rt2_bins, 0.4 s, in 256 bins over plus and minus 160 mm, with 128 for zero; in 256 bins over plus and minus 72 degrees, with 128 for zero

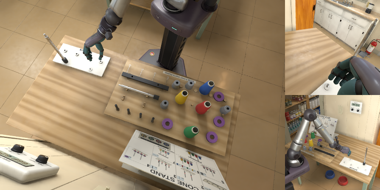R 557 -125 124, 31 22 -93, 73 -67 9, 32, tips 15 23 124, 21 71 125, 4 70 125, -12 71 121, -27 73 110. Base. Camera 764 361 871, -27 -20 -94, -65 76 2

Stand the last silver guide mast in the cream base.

0 121 177 123 123 132 156 168 128 128 128 128 128 128 128 128 128 128 128 128 128 128 128 128 128 128
